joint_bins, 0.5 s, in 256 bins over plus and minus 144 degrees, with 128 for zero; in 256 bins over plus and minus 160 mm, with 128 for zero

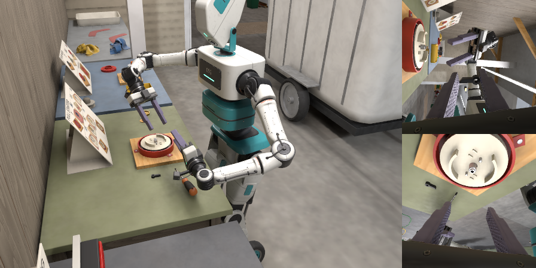R joints 82 36 -80 98 -62 68 -52, 416 8 1011, -22 64 -74, -95 -32 0, 68. L joints 17 60 -30 90 164 -77 3, 405 190 1038, 0 -98 18, 26 17 95, 39. Torso joints 377. Base. Camera 873 1316 1745, -40 -77 -50, -89 46 0

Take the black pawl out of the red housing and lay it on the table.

114 136 134 139 136 105 132 52 126 122 132 132 121 133 132 56 127 128 128 128
